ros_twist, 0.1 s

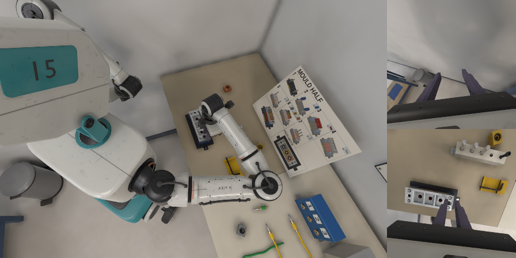R 360 -240 982, 0 -1 -100, -61 -79 0, 22. L 274 228 1066, 1 73 -69, 96 -21 -20, 67. Base. Camera 34 -355 1780, 36 21 -91, 52 -85 1

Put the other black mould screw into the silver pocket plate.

right_twist: {linear: {x: 0.040, y: -0.222, z: 0.037}, angular: {x: 0.00, y: 0.00, z: 0.00}}
right_gripper: {position: 0.029}
left_twist: {linear: {x: 0.000, y: 0.000, z: 0.000}, angular: {x: 0.00, y: 0.00, z: 0.00}}
left_gripper: {position: 0.067}
cmd_vel: {linear: {x: 0.000, y: 0.000}, angular: {z: 0.00}}
